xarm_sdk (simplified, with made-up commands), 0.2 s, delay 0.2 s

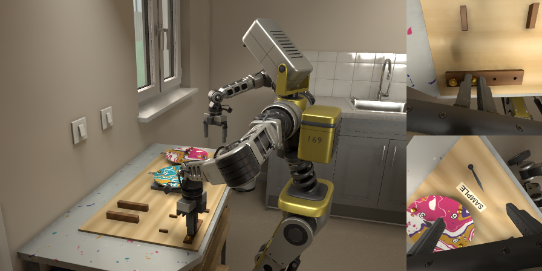R 458 -243 140, 0 0 -100, -96 28 0, 110. L 242 362 31, 0 0 -100, -3 -100 0, 12. Base. Camera -228 1180 651, 45 -84 -30, -88 -47 1
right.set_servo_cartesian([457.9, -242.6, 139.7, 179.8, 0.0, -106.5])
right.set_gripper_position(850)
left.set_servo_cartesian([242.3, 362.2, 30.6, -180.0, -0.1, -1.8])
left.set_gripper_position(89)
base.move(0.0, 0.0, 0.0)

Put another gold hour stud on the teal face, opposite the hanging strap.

left.set_servo_cartesian([245.9, 354.8, 42.2, -180.0, -0.2, -1.8])
left.set_gripper_position(2)
base.move(0.0, -0.1, 0.0)
